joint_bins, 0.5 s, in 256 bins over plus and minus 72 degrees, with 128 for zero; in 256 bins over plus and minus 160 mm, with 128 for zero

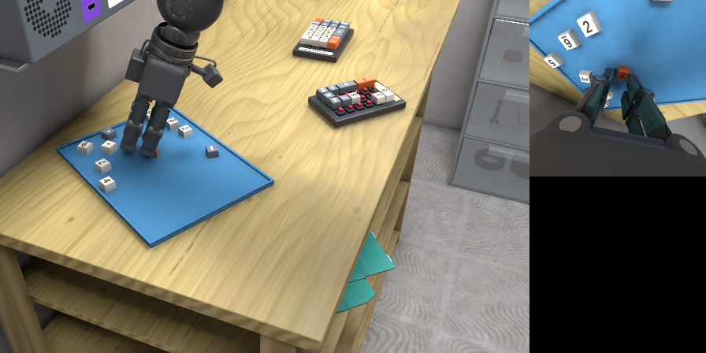R joints 130 23 7 86 -19 -25 -17, 916 -367 38, 37 11 -92, -29 96 0, 25. Torso joints 546. Camera 555 317 539, 19 -77 -61, -97 -25 1

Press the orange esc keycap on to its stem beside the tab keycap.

128 128 128 128 128 128 128 23 128
